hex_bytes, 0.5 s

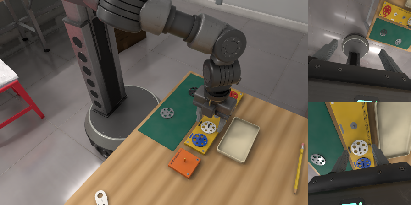R 150 591 449, 0 100 1, 81 0 -59, 61. L 219 327 768, 0 100 0, -53 0 -85, 110. Camera 628, -3 74 67, 100 4 0

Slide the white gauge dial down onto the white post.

7FF80A897800800800730800800800800800800000
